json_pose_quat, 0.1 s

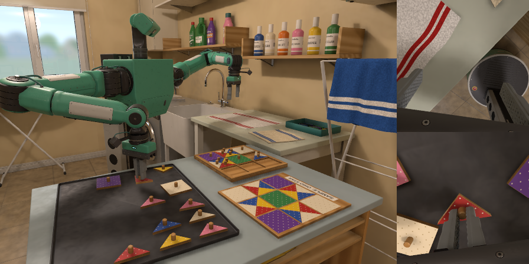R 424 -456 55, -1 0 -100, -100 -4 1, 11. L 405 411 222, 0 0 -100, 0 -100 0, 110. Base. Camera 1021 -1093 439, -48 84 -26, 87 50 -1
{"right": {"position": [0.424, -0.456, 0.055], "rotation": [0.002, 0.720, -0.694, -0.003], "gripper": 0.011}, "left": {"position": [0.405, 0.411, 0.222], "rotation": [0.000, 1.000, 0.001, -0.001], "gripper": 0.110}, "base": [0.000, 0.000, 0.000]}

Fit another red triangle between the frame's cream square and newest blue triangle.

{"right": {"position": [0.435, -0.433, 0.077], "rotation": [0.002, 0.737, -0.676, -0.004], "gripper": 0.000}, "left": {"rotation": [0.000, 1.000, 0.001, 0.000]}}
